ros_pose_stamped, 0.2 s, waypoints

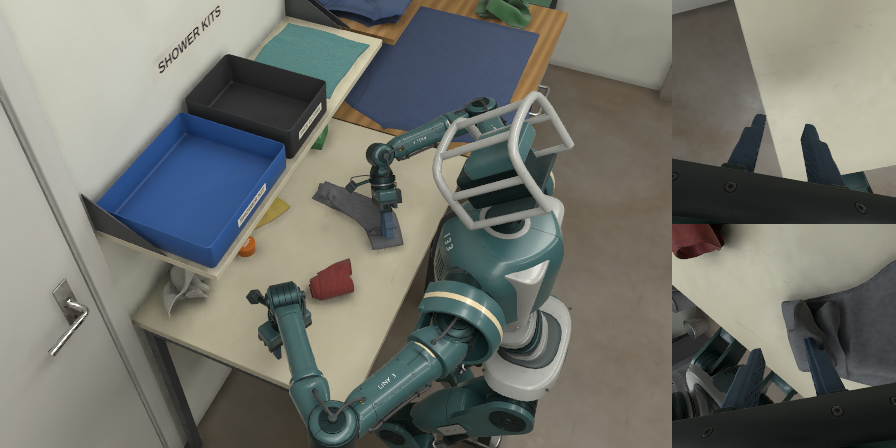R 331 -166 825, -34 50 -79, 45 -66 -61, 42. L 397 289 888, 6 -3 -100, -43 -90 0, 38. Base. Camera -55 982 2255, 28 -59 -76, -91 -41 -1
right_pose: {position: {x: 0.3314, y: -0.1663, z: 0.8255}, orientation: {x: -0.905, y: -0.279, z: 0.093, w: 0.307}}
right_gripper: {position: 0.0420}
left_pose: {position: {x: 0.3968, y: 0.2887, z: 0.8877}, orientation: {x: 0.975, y: -0.219, z: 0.035, w: 0.010}}
left_gripper: {position: 0.0383}
base: {forward: 0.0000, left: 0.0000, turn_left: 0.000}

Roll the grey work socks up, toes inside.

right_pose: {position: {x: 0.3296, y: -0.1631, z: 0.8234}, orientation: {x: -0.925, y: -0.285, z: 0.075, w: 0.240}}
base: {forward: 0.0000, left: 0.0003, turn_left: 0.000}
